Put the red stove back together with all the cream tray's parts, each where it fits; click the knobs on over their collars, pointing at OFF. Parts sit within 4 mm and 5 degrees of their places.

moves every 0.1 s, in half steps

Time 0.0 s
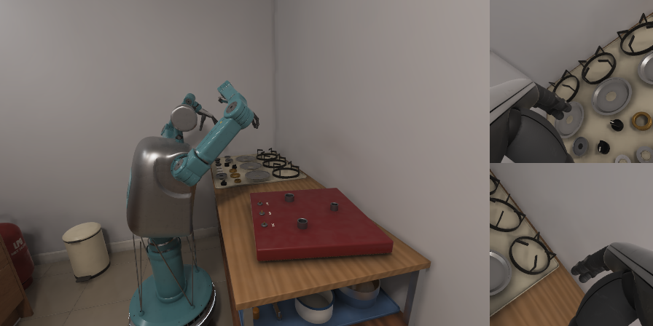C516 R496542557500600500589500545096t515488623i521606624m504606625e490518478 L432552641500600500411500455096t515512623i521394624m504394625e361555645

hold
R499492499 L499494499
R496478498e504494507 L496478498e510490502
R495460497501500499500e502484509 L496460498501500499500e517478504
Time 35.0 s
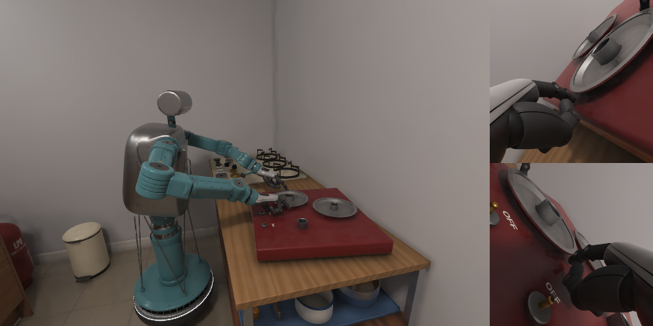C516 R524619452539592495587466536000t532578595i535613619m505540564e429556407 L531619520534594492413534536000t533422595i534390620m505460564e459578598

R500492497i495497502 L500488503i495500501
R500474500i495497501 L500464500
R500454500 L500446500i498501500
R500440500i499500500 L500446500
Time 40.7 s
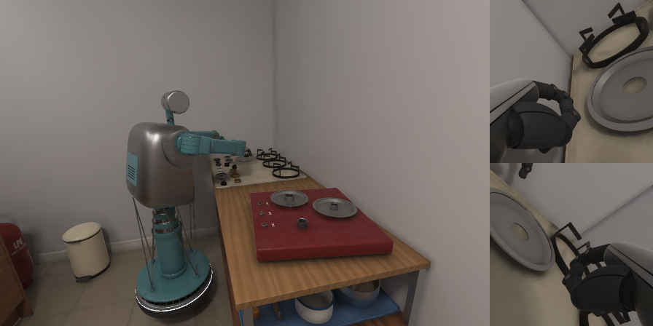C516 R498620673533592520545466582000t532578595i529610621m505540564e483573571 L463619724518598503416517449000t533422595i529391621m505460564e368569682

R498502510
hold
hold
R500520500 L499520501
R500540500e493512504 L497540503
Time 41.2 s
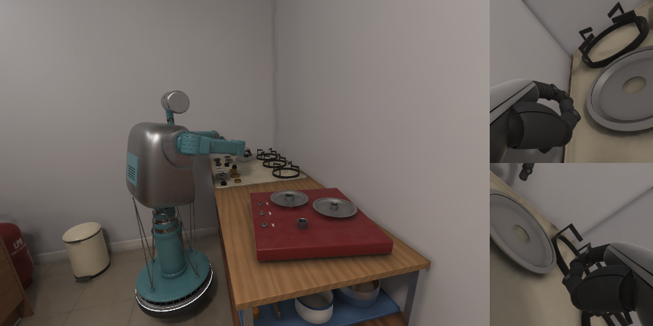C516 R498622674533592520545466582000t532578595i529610621m505540564e481573572 L463620724518598503416517449000t533422595i529391621m505460564e368570682

R497548500499498499500e491508508 L497548503
R499544499e490510507 L499540501501500499500
R499534499500500500500 L500534500
R500528500 L500526500
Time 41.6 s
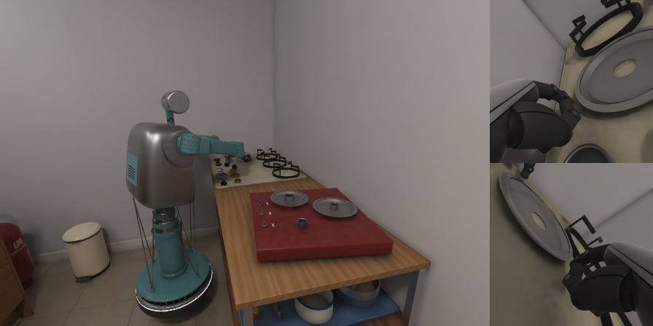C516 R498631673533592520545466583000t532578595i529610621m505540564e479576573 L463629724519598503416518449000t533422595i529391621m505460564e369574680

R500516500 L500516500
hold
hold
hold
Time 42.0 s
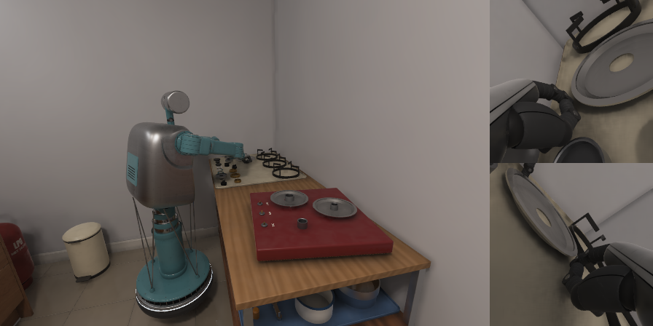C516 R498633673533592520545466583000t532578595i529610621m505540564e478577573 L463631724519598503416518449000t533422595i529391621m505460564e369575680

R495500510 L505500490
R489500518 L510500481
R489500512 L508500485
R494496505 L503494492
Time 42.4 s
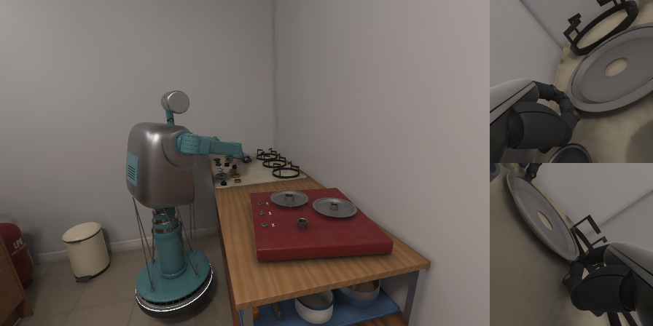C516 R497633675533592520545466582000t532578595i527609622m505540564e476577575 L464631722519598504416518448000t533422595i527391621m505460564e369575680

R497472500 L506472492
R500446492i503502499 L509446486
R515430468i504503499 L520432463i503499500
R526430445500500500500 L532430439
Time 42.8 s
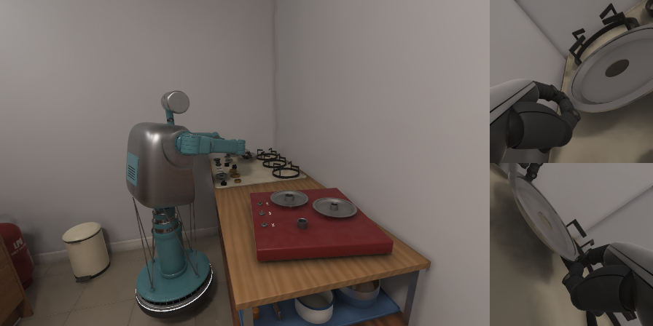C516 R499622671534592520545465582000t532578595i527608622m505540564e482572571 L466620717519598504416518448000t533422595i527390621m505460564e368571681

R534438427i504504498 L543440422500504500500i504499500e513470502
R537450418i504504498 L546450413
R540458416499500501500i504505498 L548460409i505500500
R540464413i504505498 L550464406500506500500
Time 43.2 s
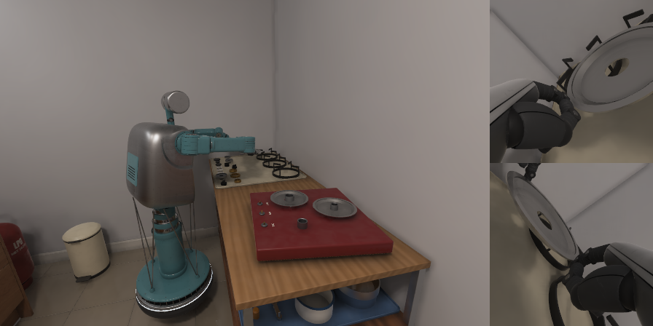C516 R508612653534592519547466581000t532578595i528609622m505540564e496565555 L476610700519598504416518449000t533422595i528390622m505460564e372567681

R540470410500500500500i504505498 L551470404
R540472410500500500500 L551474401i505499499e549488483
R542476412 L551478401e552488477
R542478412i505505498 L552480402499506499500e557490473
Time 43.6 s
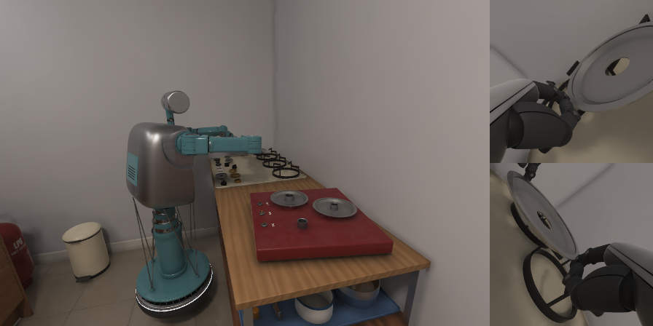C516 R518607634534592519548465581000t532578595i528609622m505540564e504561535 L486605681519598504416518449000t533422595i528390621m505460564e382565678

R542480409500500500500 L552482399
R540484410 L552484399500506500500i505500500
R540484410 L552484399500506500500
R540486410499498501500i505504497 L552486399500506500500
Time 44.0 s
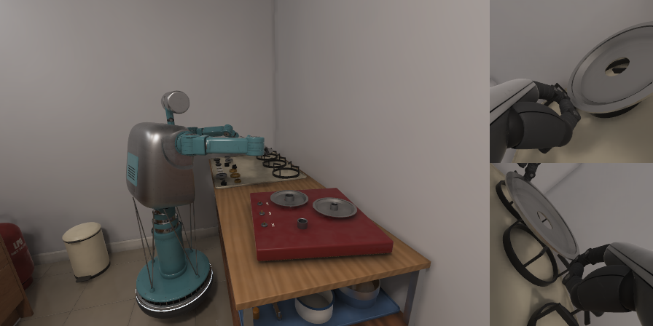C516 R528604614534592519549465580000t532578595i528610622m505540564e505559515 L497602662519598503415518450000t533422595i528390621m505460564e394564670

R542488409499500501500 L551490398500506500500e559490449
R542492409 L551492398500508500500i506500499e560488444
R542494409i505504498 L552494399e559492437
R540496410500498500500i505505498 L551496398i506500499e556492431
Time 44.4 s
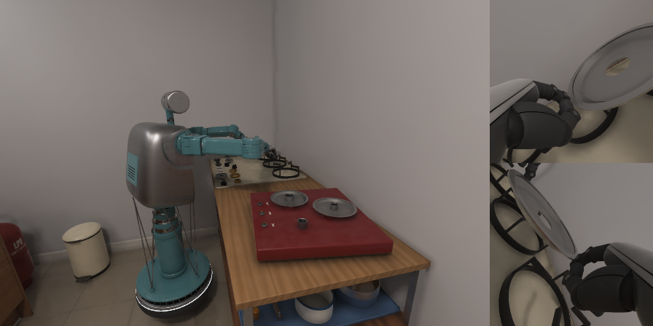C516 R538603593534592518551466579000t532578595i528609621m505540564e502557495 L507601643518598502414517452000t533422595i529390621m505460564e407562659

R539498412 L549500399500506500500e554480428
R537500416499498499500i505504498 L546502405e548480425
R529502434i505503499 L538502420501506499500i505500500e535492434
R521504454500498500500 L527504441e524500449
